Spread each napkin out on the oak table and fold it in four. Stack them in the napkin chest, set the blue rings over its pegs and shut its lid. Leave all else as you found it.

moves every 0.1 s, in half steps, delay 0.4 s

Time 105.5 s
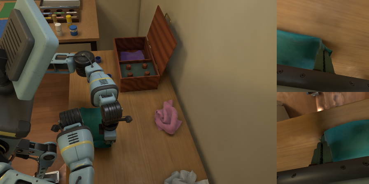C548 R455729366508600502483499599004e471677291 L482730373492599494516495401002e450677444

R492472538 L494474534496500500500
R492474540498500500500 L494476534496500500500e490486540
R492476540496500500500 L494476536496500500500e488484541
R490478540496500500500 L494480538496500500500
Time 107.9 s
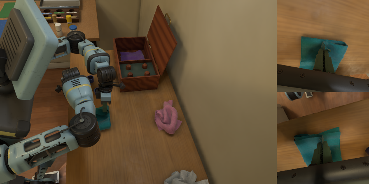C548 R445735417512598487486515598004e465674351 L473736419496597475514476404002e429685493

hold
hold
hold
R498502500500498502524 L504500500500500498526
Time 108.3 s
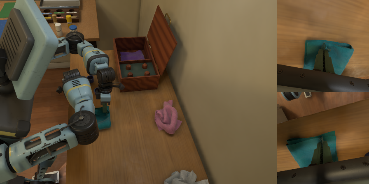C548 R445739419512598486486515598004e464676354 L473739421496597474514475404002e427687495

hold
R500500498500500500500
hold
hold
R500500500
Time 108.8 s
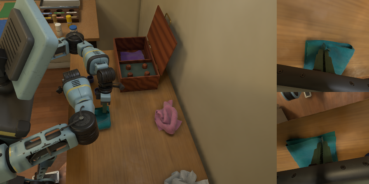C548 R445739419511598487485515598019e463677354 L473739421496597474514475404023e427687495

R500500502 L500500502502500500500
R500500506504500500500 L498500506506500502500
R497502512508500502500 L497500514510500502500
R497502518510500502500 L497502524514500503500
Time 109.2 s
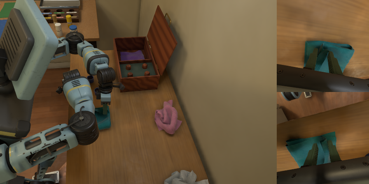C548 R445739418512598487485515598028e464677354 L473739421496597474514475404028e427687495

R497504524512500503500 L495506532518500503500
R495506528512500503500 L494506536518500503500e502484500
R495504526512500503500 L494504534518500503500e500482502
R495502524512500501500 L495502532516500503500
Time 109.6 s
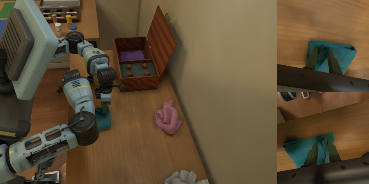C548 R444740422510599492485509598028e464677354 L472740425495598483514484402028e428686494

R497494520508500500500 L495494524512500503500
R497484514 L497484518
R500470508 L500472510
R500460502 L500460504
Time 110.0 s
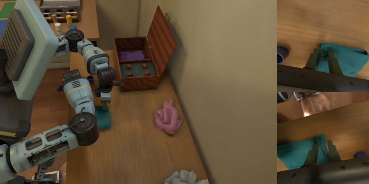C548 R443740427509600501485500599028e463679355 L471740432493600495515497401028e428683495

R500460500 L500458500
R500468498e500492500 L500468498
R500478500e502506496 L500478498
Re500502500
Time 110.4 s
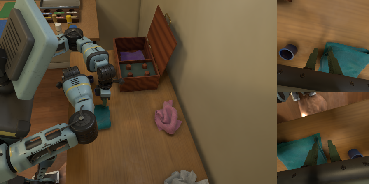C548 R443734429509600502485500599028e463676356 L471734434492600497515498401028e427680496

hold
hold
hold
R500500490500500500485 L500502490500500500485
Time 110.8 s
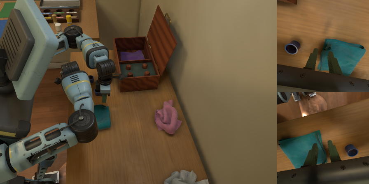C548 R443729429509600502485500599028e463676355 L471729434492600497515498401028e427678495

R501502480 L503502478
R503504472 L505504468
R503506468 L506506464
R503510468 L504508466e517496481
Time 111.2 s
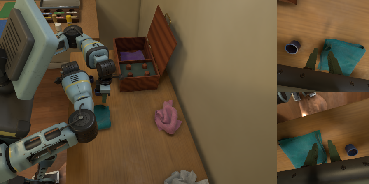C548 R443729427509600502485500599013e463675355 L471730432492600497515498401017e428678495

R501512472 L503510470
R501514478 L503512476
R503516484 L503516482
R501526486 L503522486
